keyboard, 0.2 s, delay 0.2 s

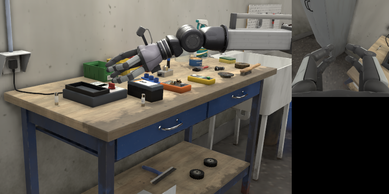R -88 238 1045, -90 42 -10, -15 -9 98, 28, tips 18 -22 146, 18 22 147, -18 22 147, -18 -22 147. Camera 453, 1 29 96, 100 -3 0

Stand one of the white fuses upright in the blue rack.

> a33 w41 k2 e4
